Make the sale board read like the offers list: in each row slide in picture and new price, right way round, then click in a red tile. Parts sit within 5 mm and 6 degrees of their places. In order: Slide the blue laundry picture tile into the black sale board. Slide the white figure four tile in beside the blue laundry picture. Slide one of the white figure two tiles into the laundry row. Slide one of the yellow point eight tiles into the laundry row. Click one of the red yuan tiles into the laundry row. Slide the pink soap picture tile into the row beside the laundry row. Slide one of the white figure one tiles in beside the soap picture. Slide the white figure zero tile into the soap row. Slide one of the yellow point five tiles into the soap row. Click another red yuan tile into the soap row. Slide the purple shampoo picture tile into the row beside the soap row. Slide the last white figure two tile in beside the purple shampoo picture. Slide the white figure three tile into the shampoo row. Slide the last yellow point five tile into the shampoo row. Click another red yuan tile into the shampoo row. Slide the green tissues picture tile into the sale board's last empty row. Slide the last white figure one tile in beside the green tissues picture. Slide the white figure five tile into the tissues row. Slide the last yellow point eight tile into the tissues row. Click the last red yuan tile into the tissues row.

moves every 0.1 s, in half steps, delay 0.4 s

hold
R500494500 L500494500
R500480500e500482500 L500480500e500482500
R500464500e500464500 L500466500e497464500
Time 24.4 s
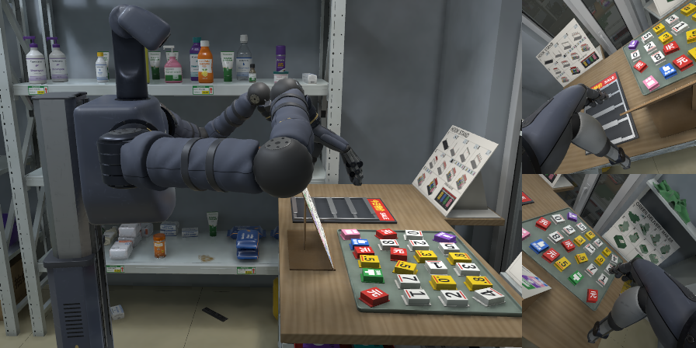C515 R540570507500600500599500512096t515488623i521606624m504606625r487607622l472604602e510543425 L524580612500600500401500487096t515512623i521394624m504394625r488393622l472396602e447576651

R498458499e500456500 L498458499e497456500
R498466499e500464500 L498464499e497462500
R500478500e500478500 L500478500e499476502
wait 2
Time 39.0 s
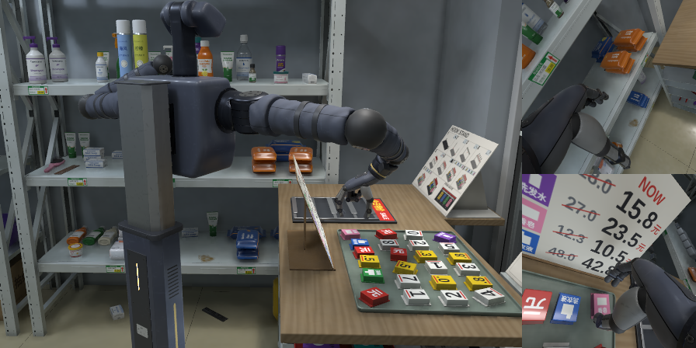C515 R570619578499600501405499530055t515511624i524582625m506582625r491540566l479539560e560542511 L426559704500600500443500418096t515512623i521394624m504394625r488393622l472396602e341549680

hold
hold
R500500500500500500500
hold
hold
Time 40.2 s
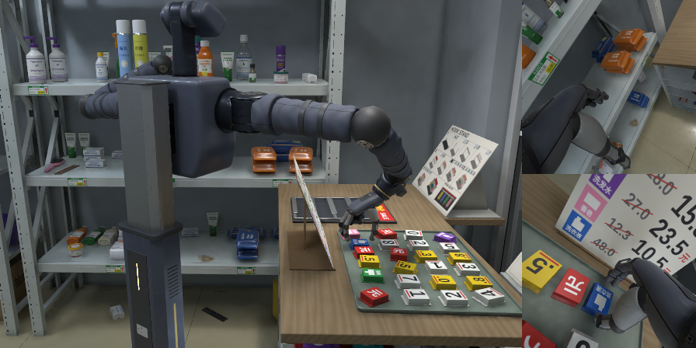C515 R573632569500600500400500505055t515511624i524582625m506582625r491540566l479539560e564542516 L426559704500600500443500418096t515512623i521394624m504394625r488393622l472396602e341549680

hold
Rt500509500i500492500m500492500
Rt500512500i500489500m500488500
Rt500502500i500499500m500499500
R498498499t500508499i500498499m500499499r499501499l500500499
R500486497t501520497i499493499m500494498r500500497l500500497
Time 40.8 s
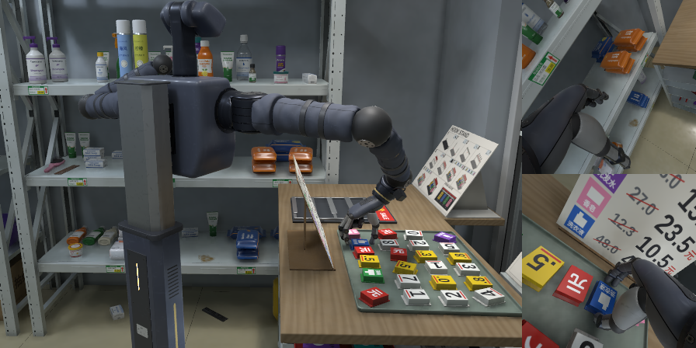C515 R573635569500600500400500505055t515511624i524582625m506582625r491540566l479539560e565542518 L426559704500600500443500418096t515512623i521394624m504394625r488393622l472396602e341549680

R502472501t502529493i499486498m500487497l501500497
R503460518t502526494m500487497r500500497
R507454538t503527493i498483497m500484496r500500497l501501497
R514466570r500500497
R516482598500498500500t503528492m499485496r500500497
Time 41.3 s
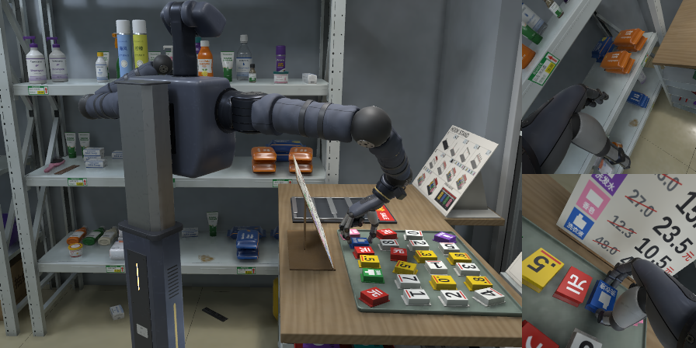C515 R573633569500600500400500505043t515519624i524577625m506578625r490540564l479539558e564542517 L426559704500600500443500418096t515512623i521394624m504394625r488393622l472396602e341549680

R514492617m499486496r500500497l500500498
R504494622
R488496616r500501497l500500498
R470498606500498500500
R451500595
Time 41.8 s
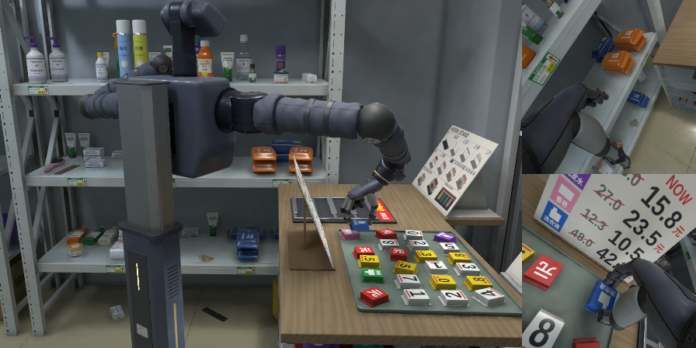C515 R575624586500600500400500504042t516519624i523576625m506576625r491540560l479540554e568541525 L426559704500600500443500418096t515512623i521394624m504394625r488393622l472396602e341549680

R431500583r499501499l500501499
R412500572e507498551
R398500561e504496548
R396504548t502529492r500502499l500501499e502502544
R404512539502498501500e501506543
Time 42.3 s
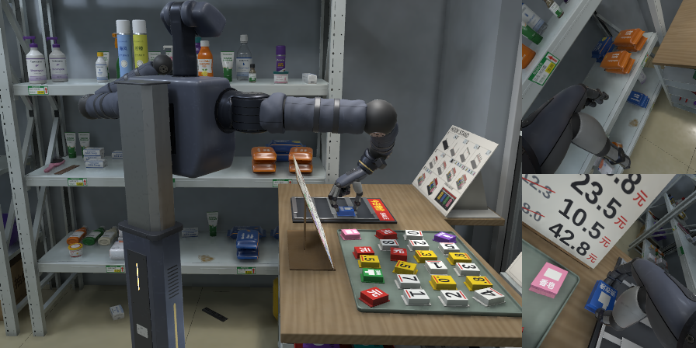C515 R568624615500600499400500503042t516519624i523576625m506576625r491541557l479540552e576541549 L426559704500600500443500418096t515512623i521394624m504394625r488393622l472396602e341548680

R427514527
R452512517
R475508508
hold
hold
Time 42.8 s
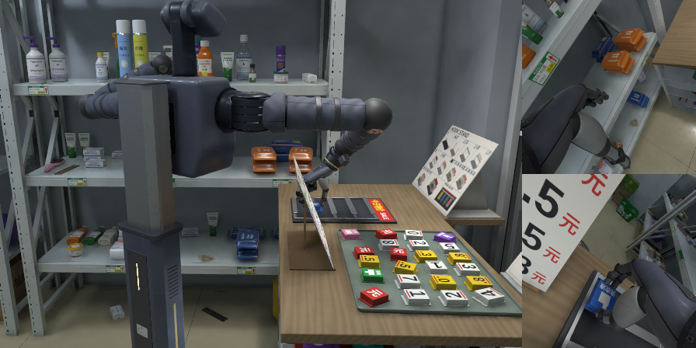C515 R542626629500600499400500502042t515519624i523576625m506576625r490543556l478542551e577541562 L426559704500600500443500418096t515512623i521394624m504394625r488393622l472396602e341549680

hold
R502516501501500493500
R500530503500500487500
R497528500
R496518499
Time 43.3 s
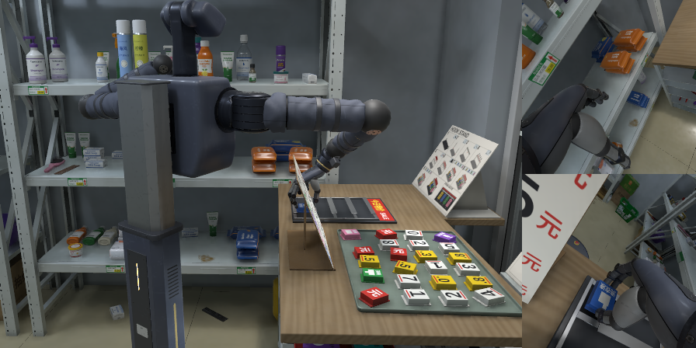C515 R537627630500600500400500502042t515519624i523576625m506576625r490543556l478542551e576543566 L426559704500600500443500418096t515512623i521394624m504394625r488393622l472396602e341549680

R500512497500500506500
R504508501501500511500
R505504504
R502502510
hold
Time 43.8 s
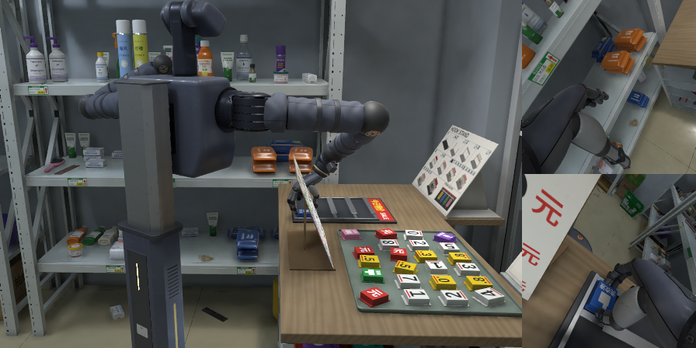C515 R537633630505600500400505502042t515519624i523576625m506576625r490543556l478542551e576544568 L426559704500600500443500418096t515512623i521394624m504394625r488393622l472396602e341549680

Rt501529492
hold
hold
R501500517
R502500538e496500539
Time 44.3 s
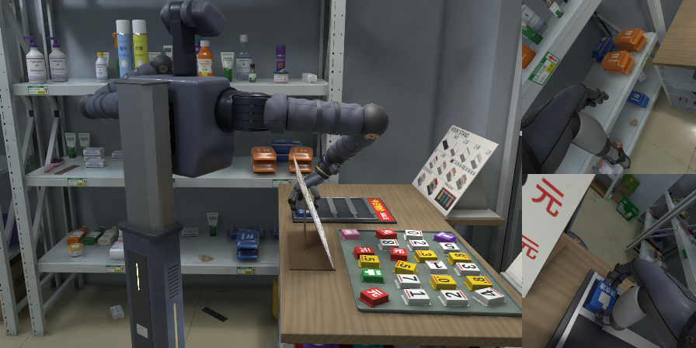C515 R537633632500600500400500502042t515519624i523576625m506576625r490543556l478542551e576546568 L426559704500600500443500418096t515512623i521394624m504394625r488393622l472396602e341549680

R503500558e493502552
R504500566e489508559
R501500554e490506549
R501498535
R501500517
R500500506
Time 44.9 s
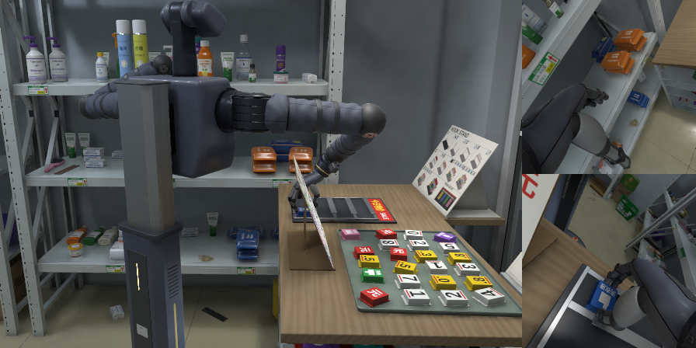C515 R538633639500600500400500502042t515519624i523576625m506576625r490543556l478542551e575546575 L426559704500600500443500418096t515512623i521394624m504394625r488393622l472396602e341549680

R500500500
hold
Rt501522495i500488498m500490498
R500496500t500507499i500496500m500496500
R501490498t500499500i500501500m500501500
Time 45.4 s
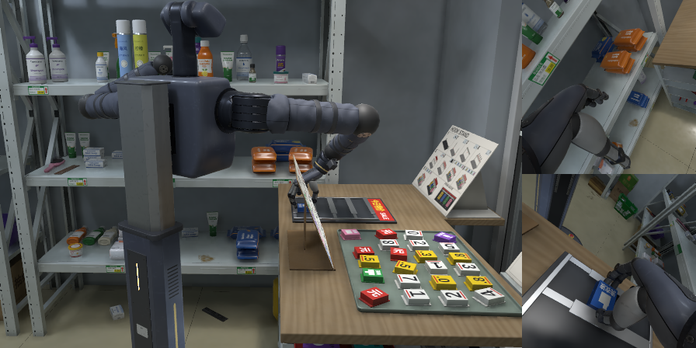C515 R538633647500600500400500502042t514519624i523576625m506576625r490543556l478542551e573548583 L426559704500600500443500418096t515512623i521394624m504394625r488393622l472396602e341548680

R504474493500502500500t500498500i499502500m500502500
R510458482500508500500t500497500i499503500m500503500
R525462455500522500500t500492500i500507500m500507500r500499502l500499501
R541474430500536500500t501494500i500504500m500504500r500498504l500499503e516476392
R556486406502546501500r500499503l501498506e508480367
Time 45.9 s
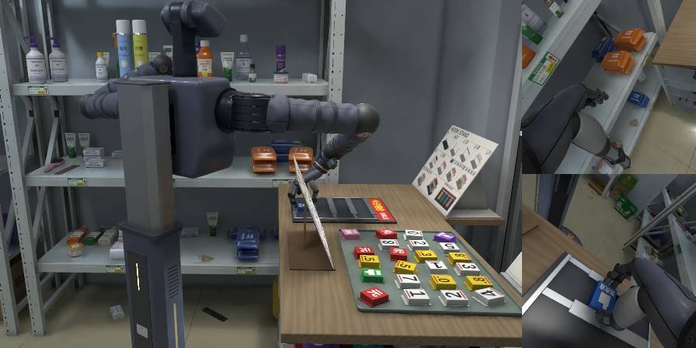C515 R538632647500600500400500502044t514518624i524577626m506577626r490543556l478542551e573547582 L426559704500600500443500418096t515512623i521394624m504394625r488393622l472396602e341548680

R564494394502554501500r500499506e495484349
R566498388499558502500r500499505l500499502
R566500388499558502500r500500504l500500502
R566500388500558500500r500500502
R566500388500556500500r500500502
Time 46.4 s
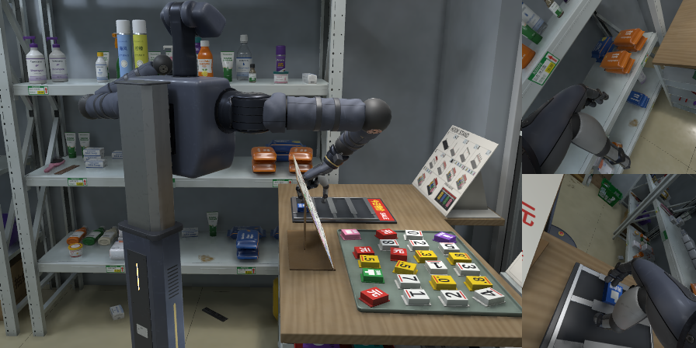C515 R546624634500600501404500526056t515511624i523582626m506583626r490541559l478540554e577541560 L426559704500600500443500418096t515512623i521394624m504394625r488393622l472396602e341548680

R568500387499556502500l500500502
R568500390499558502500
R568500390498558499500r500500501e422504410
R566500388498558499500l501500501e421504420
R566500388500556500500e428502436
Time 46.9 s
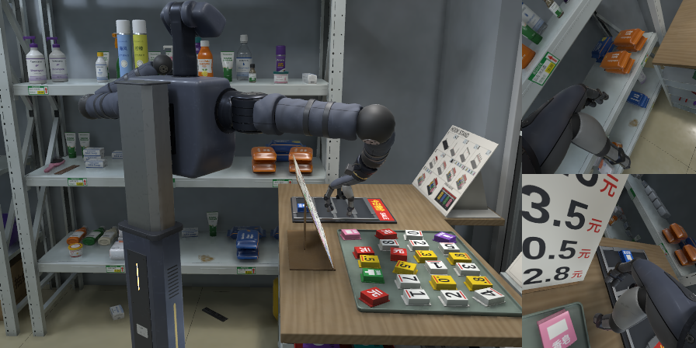C515 R565624604500600501431499572056t515511624i523582626m506583626r490541565l478539557e566541520 L426559704500600500443500418096t515512623i521394624m504394625r488393622l472396602e341548680

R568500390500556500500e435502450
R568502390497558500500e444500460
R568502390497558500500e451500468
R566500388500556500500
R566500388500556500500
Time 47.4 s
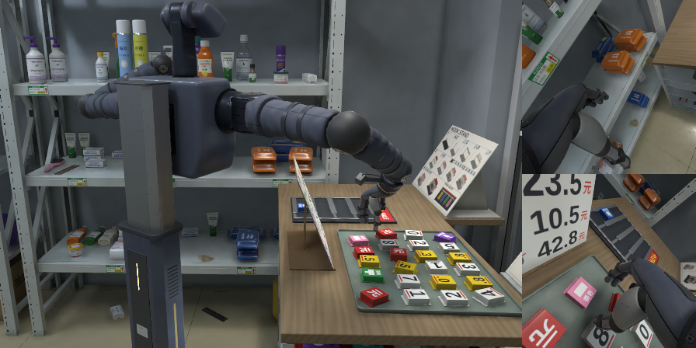C515 R583624574500600501478499598056t515511624i523582626m506583626r490541566l479539559e546542496 L426559704500600500443500418096t515512623i521394624m504394625r488393622l472396602e340548680

R566500388498558499500
R568500390498558499500
R568500390498558499500
R568500390498556499500
R568500390500556500500
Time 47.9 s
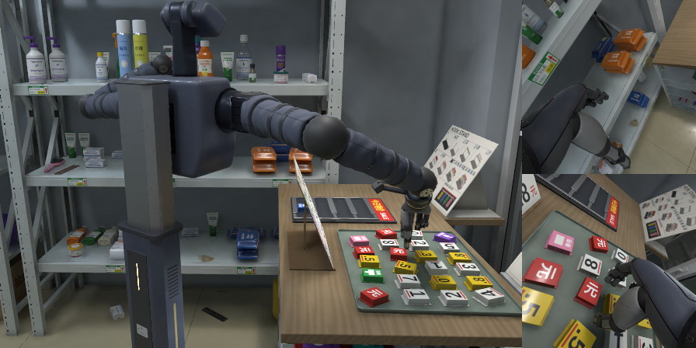C515 R602624544500600501531499595056t515511624i523582626m506583626r490541566l479539560e534543488 L426559704500600500443500418096t515512623i521394624m504394625r488393622l472396602e341549680

R567502391500556500500
R560514402497552500500
R553526416497544500500
R539530442498532499500i501500500
R527526462498522499500
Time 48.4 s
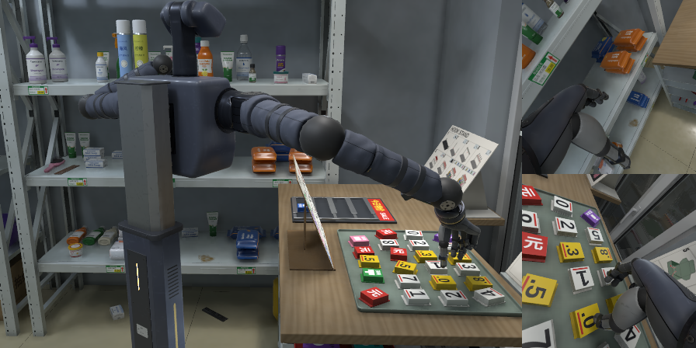C515 R620624514500600501576499565056t515511624i523582626m506583626r490541566l479539560e533543488 L426559704500600500443500418096t515512623i521394624m504394625r488393622l472396602e341549680

R513516482
R504504495
R500500503498500499500
hold
hold
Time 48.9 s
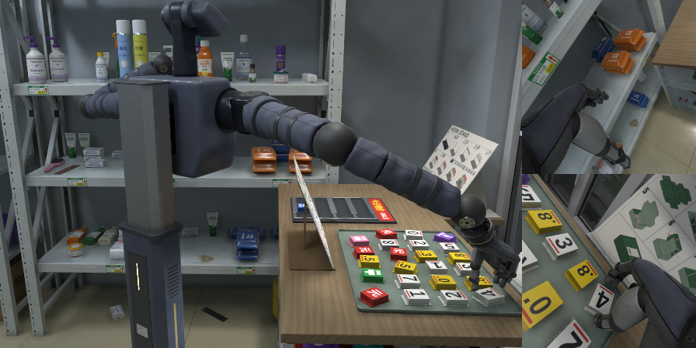C515 R633630494500600501594500534056t515511624i524582626m506583626r490541566l479539560e541547493 L426559704500600500443500418096t515512623i521394624m504394625r488393622l472396602e341549680

R502514501500498500500
R503528503500496500500
R505522504
hold
R500500500
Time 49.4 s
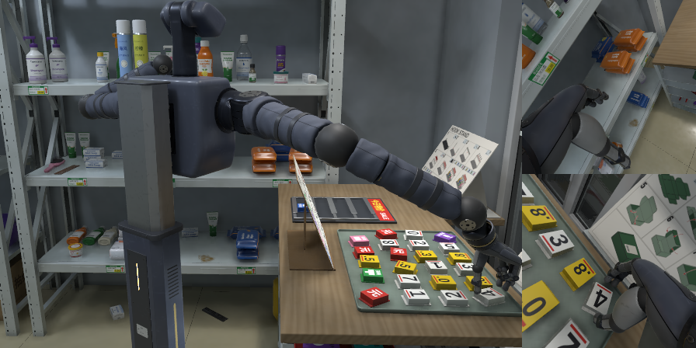C515 R633631493500600500595500533056t515511624i524582626m506583626r490541566l479539560e541548493 L426559704500600500443500418096t515512623i521394624m504394625r488393622l472396602e341549680

hold
hold
hold
R500502500t500509500i500492500m500491500
R499502502t500503500i500499500m500499500
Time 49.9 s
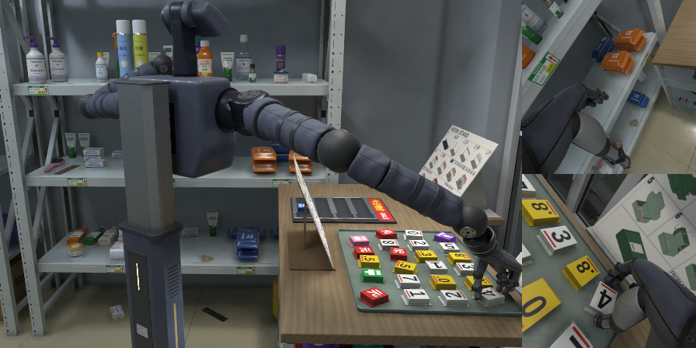C515 R634635494500600500594500534056t515511624i524582626m506583626r490541566l479539560e542551495 L426559704500600500443500418096t515512623i521394624m504394625r488393622l472396602e341548680

Rt500512499i499494499m500495499r500500498l500500499
R499498502t500504500i500494500m500494500r500499500l500499500
R500486500i500495500m500495500l500499500
R499472502t500506499m500498499
R494460516500492500500t502520496i499494498m500495497r500501498l500501498
